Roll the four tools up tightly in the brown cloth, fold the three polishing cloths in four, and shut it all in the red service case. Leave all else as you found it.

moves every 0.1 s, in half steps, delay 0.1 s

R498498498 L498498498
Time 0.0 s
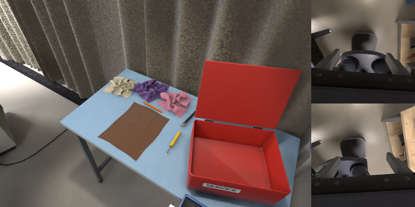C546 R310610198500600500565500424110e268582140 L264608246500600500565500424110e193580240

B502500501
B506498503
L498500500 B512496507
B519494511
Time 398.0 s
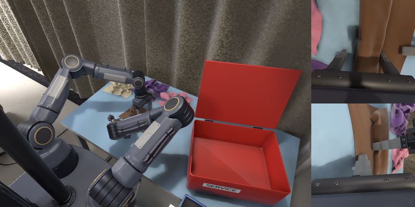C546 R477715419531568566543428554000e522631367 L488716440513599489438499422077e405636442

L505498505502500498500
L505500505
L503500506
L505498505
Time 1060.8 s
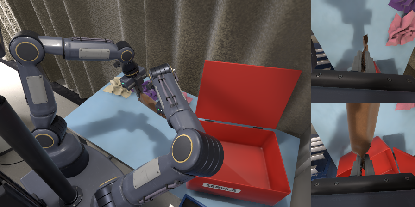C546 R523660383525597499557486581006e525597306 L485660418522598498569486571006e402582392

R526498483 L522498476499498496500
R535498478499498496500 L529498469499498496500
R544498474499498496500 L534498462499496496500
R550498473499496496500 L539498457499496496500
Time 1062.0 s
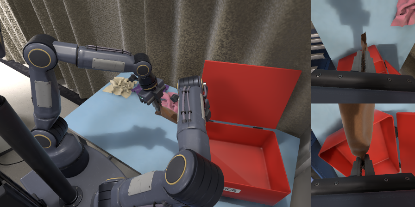C546 R551660367532595500550484585006e520595290 L509659395529596497562484577006e417583385

R554496474499496496500 L544498460499496494500
R555498476499494494500 L546498463499494494500
R553500481501494496500 L547498467499494494500
R554500482501494496500 L547500469499494496500
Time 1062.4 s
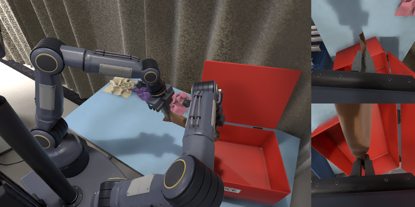C546 R563659362534594500547483587006e520596288 L518659387532595497559482579006e424585381

R556500486501492496500 L550502471499492496500
R558500486499492496500e523520494 L550502473499492496500
R557500488499492496500 L550500475499492496500
R557500488499492496500 L552500473499492494500
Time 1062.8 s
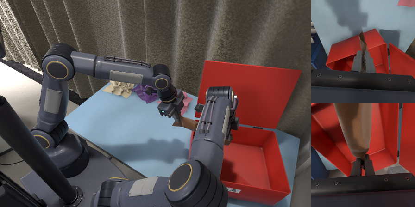C546 R575660359536593502542482589006e524599286 L529660381535594498554482582006e433589377

R557500488501492496500 L552500473499492494500
R558500486501492496500 L552500473499492496500
R556500486499494496500 L550500475499492496500
R555500488499494496500 L550500475499492494500
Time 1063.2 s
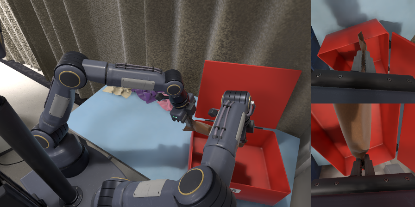C546 R588661357537593505536481591006e528603286 L541660375537593500549481585006e443594373

R551500489501492496500 L547500476501494496500
R533498490 L527500483502496498500
R511498496500498498500 L509500492500498498500
hold
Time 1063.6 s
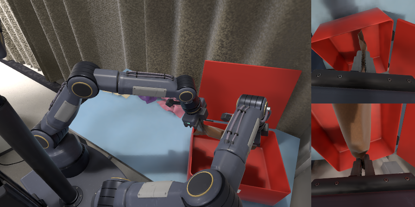C546 R597661355539592507533480592006e530605286 L549661371538592501545480587006e448597370

hold
hold
hold
hold
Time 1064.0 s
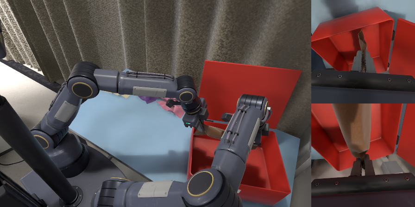C546 R597661355539592506532480593006e531605286 L549661371539592501545480587006e448597370

R519498495500496498500e516516497 L519498491500496498500
R543498488502494498500 L539500481501492496500
R558502486502492498500 L552502475501492496500
R557502488501492496500 L550502475499492496500
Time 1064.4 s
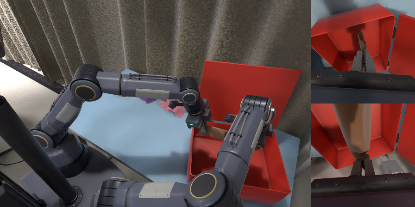C546 R603661354539592508530480593006e534609286 L555661369540592502542479588006e454602367

R549506491499492496500 L545504480499492496500
R541512493499494496500 L538512483499494496500
R533518494 L528518487500496498500
R526524497500496498500 L523524490500496498500
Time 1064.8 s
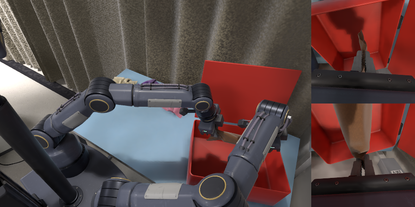C546 R613664352541591509525479595006e538614287 L564663365542591504538479590006e462611364

R516528501 L516530497500496498500
R513534502 L510536500
R509536503502498498500 L507536503
R505536503 L504536501500498500500
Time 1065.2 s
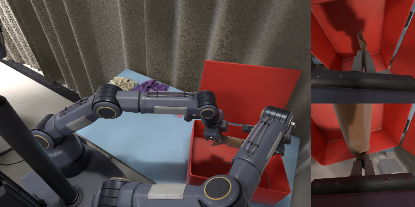C546 R617669352541591510524479595006e540616288 L568669364542591504536479591006e464615364

R502534502e514522498 L502534502
R503534504 L500534500502498500500
R500532502 L498532502
R498528502500498500500 L498530500502500502500
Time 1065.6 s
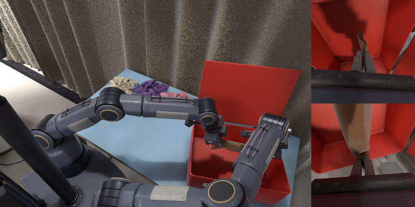C546 R619677353541591511523479595006e543620287 L569677365542591505535479591006e466618364

R498530500 L498530502
R498530500 L498530500
R498530500502500500500 L496530501502498502500
R498528500 L496530501
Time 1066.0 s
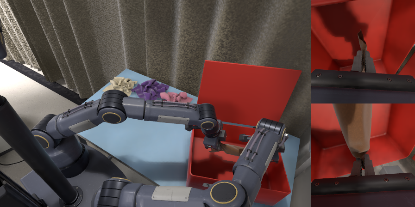C546 R619685353541591511522479595006e544623287 L569685365540591506535478591006e468620363

R498530500 L498530500
R498532502 L496532503
R498528502502500500500 L496528503502500502500
R496526501502500502500 L496526503
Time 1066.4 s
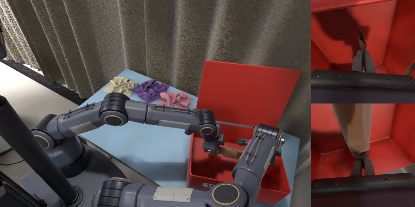C546 R619691353541591512522478595006e545625287 L570691365540592507535478591006e469622362

R498522500e510520496 L496524501
R498518502 L496518501500498500500
R498512500 L498512500
R496508501 L498506500
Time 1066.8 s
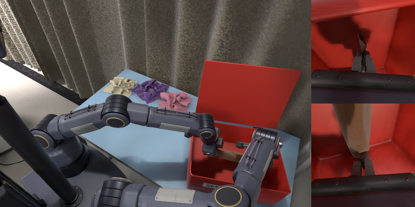C546 R619696353540591512523477595006e547628287 L569696365538592508535477591006e470625362

hold
hold
hold
R498496498
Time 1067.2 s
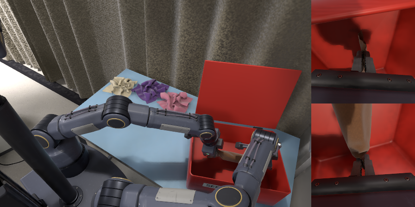C546 R619697354540591512523477595006e547628287 L570697366539592508535477591006e470625362

hold
hold
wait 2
R495500497498500500500 L493500495498500502500
R494502491494500501500 L492502491494500503500
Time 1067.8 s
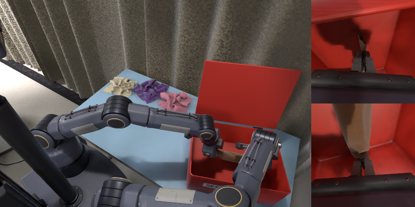C546 R619697353540591512523478595006e547628287 L569697365538592508535478591006e470625362

R493506483488498502500 L493506483489500504500
R494508479482498503500 L492508477485500507500
R494510477480500503500 L490510475483500507500
R494510477482500503500 L490510477483500507500
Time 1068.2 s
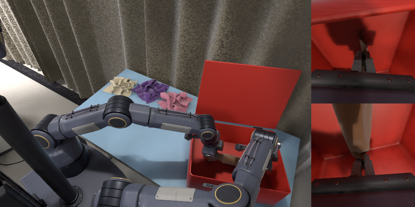C546 R618699349537593502523489597006e547628289 L568699361534594499536488592006e471627364

R495508485486500502500 L494510487487500506500
R495508497490500502500 L495508497490500504500
R498508511496500501500 L497510509496500503500
R501506516500500500500 L499508516502500500500
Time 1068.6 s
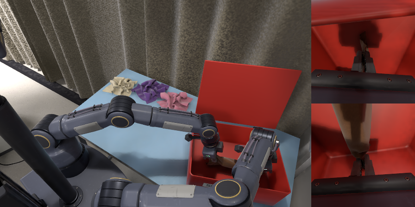C546 R618702348536593496523496597006e548629292 L568702360531595492537496593006e473629367

R501506518504500499500 L501508518
R501508518 L501506520504498499500
R501508520504500497500 L500506520
R502506522504500497500 L500508520504500499500
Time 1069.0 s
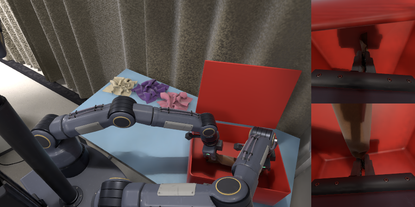C546 R619704352536593498523493597006e549631294 L569703364531595495536493593006e473631368

R501506520504500499500 L501508520504500499500
R501508518504498499500 L501508518506500499500
R503508518506498499500 L501508520506500499500
R501508520506500499500 L501508518506500499500
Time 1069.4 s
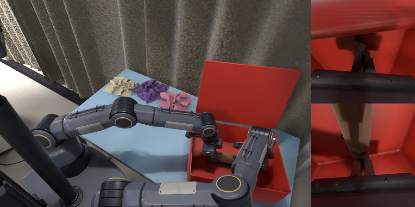C546 R620706356537593501522490597006e550633296 L570706368531595498536490593006e474633368

R501506520506500501500e509524507 L501508520506498499500
R501506518e507522507 L501506516
R502504512504500499500 L498506514504500499500
R499502508 L497502509
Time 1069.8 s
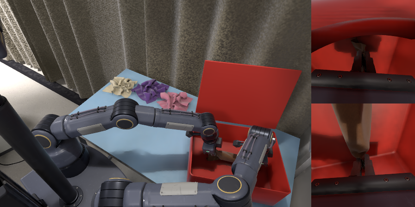C546 R620707360536593504523487597006e551635297 L571707371531595501536487593006e475635369

R498500502 L497500505
hold
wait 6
R498496500502500500500 L496498501
R498498502 L496500503502498500500
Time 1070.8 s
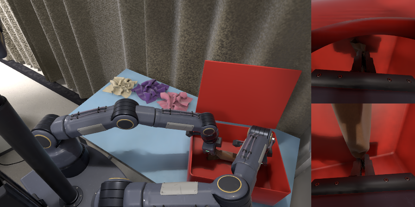C546 R621708360536593505523486596006e552636297 L571708372531595502536486592006e475636369

R499500504504498499500 L497502507504498499500
R497502509 L499504508506500499500
R498504511504500497500 L500504510506500497500
R500504512506500497500 L498506511504500497500
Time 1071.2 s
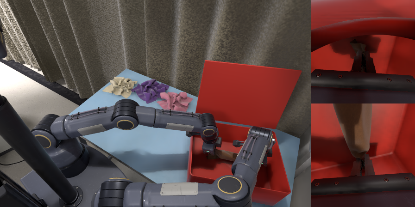C546 R621708361536593507522484596006e552637297 L571709373532595504536484592006e475636369

R500504510506500499500 L498506511504500497500
R499504508506500499500 L500504510506500499500
R500504510 L500504510506500499500
R500506510506500497500 L498504511506498499500
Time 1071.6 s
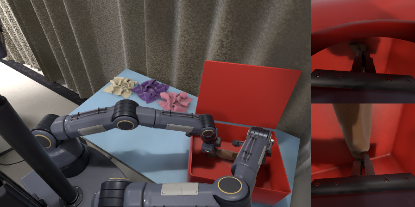C546 R621710363537592510522481596006e552638297 L571710375533594507536481591006e475637368

R498506513 L498506511506498497500
R500504510506500499500 L500506510506500497500
R500502512506498499500 L500504510506500497500
R500502510508500499500 L498504513506500499500
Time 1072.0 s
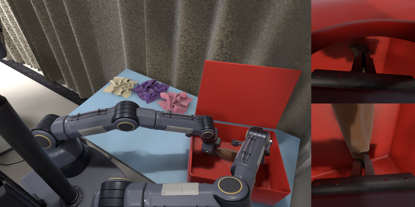C546 R622711366538591514522477595006e553639297 L572712378534593511535477591006e476638368

R500502512508500497500 L498502513508500497500
R500502512508500497500 L500500514508500497500
R500500512508500499500 L500498512510500496500
R500500514510500498500 L500500512510500496500
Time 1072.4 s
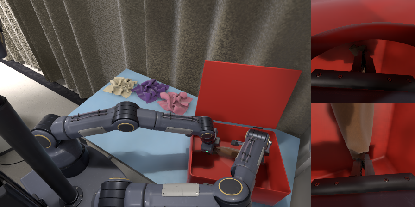C546 R622712368539590518522472593006e553640297 L573713380535592515535472589006e476638367

R500500514510500496500 L498500513510500496500
R500500512510498496500 L498498514508498497500
R500500510 L498498513508498497500
R499500508506500499500 L499500508506500497500
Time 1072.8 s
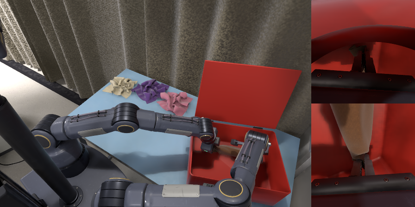C546 R623713371541588524521465591006e553642296 L573713383537590521534466588006e475637365

hold
hold
hold
R498498500500500500506 L496498501500500500506
hold
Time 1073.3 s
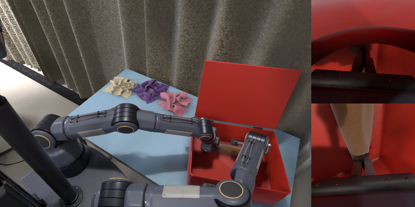C546 R623713372541588526521464591006e553642296 L573713384538590522534464587006e475637365

hold
hold
hold
hold
hold
